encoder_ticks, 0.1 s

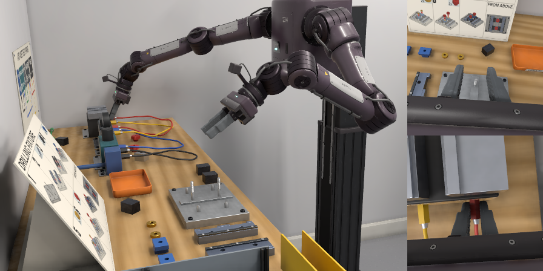R joints 78 34 -127 15 -31 37 -76, 693 -546 909, 45 1 -89, -1 -100 -1, 14. L joints -10 38 34 119 -63 -36 -112, 518 420 1059, 82 0 -58, 0 -100 0, 34. Torso joints 788. Base. Camera 824 1515 1358, -25 -93 -26, -96 27 -4
2941,2439,602,2215,1695,2470,1188,14,1930,2480,2435,3400,1336,1642,773,34,788,0,0,2048

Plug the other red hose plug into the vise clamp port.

2951,2463,628,2257,1697,2428,1178,0,1933,2481,2430,3397,1338,1640,772,34,788,0,0,2048
